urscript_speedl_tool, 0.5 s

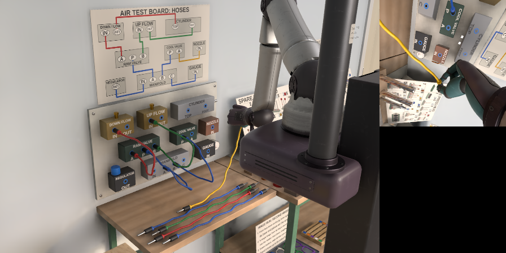R 205 512 1415, 37 41 84, -92 0 40, 3, tips 15 34 124, 16 59 126, 6 45 63, -10 43 56, -22 42 51. Base. Camera 1604, 0 35 94, 100 0 0

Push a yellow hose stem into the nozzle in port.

speedl(in_tool([0.028, 0.030, 0.006, -0.56, 0.30, -0.34]), a=5)
rq_move(255)
set_thumb([0.001, 0.010, -0.006])
set_index([0.001, -0.011, -0.005])
set_middle([0.000, 0.000, 0.000])
set_ring([0.000, 0.000, 0.000])
set_little([0.000, 0.000, 0.000])
set_base([0.000, 0.000, 0.000])
